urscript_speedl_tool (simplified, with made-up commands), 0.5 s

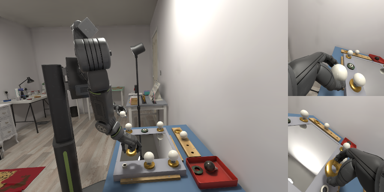R -79 393 591, -1 99 16, 99 -1 12, 47, tips 12 11 104, 20 70 105, 5 71 105, -8 35 47, -18 35 42. L -190 359 1048, 40 58 -71, -87 0 -49, 43, tips 13 -10 104, 21 -65 106, 4 -65 105, -8 -36 47, -18 -35 43. Base. Camera 506, -1 20 98, 100 4 0

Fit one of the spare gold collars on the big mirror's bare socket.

right: speedl(in_tool([-0.024, -0.039, 0.058, 0.01, -0.19, -0.03]), a=5)
right: rq_move(153)
right: set_thumb([0.000, 0.000, 0.000])
right: set_index([0.000, 0.000, 0.000])
right: set_middle([0.000, 0.000, 0.000])
right: set_ring([0.000, 0.000, 0.000])
right: set_little([0.000, 0.000, 0.000])
left: speedl(in_tool([0.000, 0.000, 0.001, 0.00, 0.00, 0.00]), a=5)
left: rq_move(167)
left: set_thumb([0.000, 0.000, 0.000])
left: set_index([0.000, 0.000, 0.000])
left: set_middle([0.000, 0.000, 0.000])
left: set_ring([0.000, 0.000, 0.000])
left: set_little([0.000, 0.000, 0.000])
set_base([0.000, 0.000, 0.000])
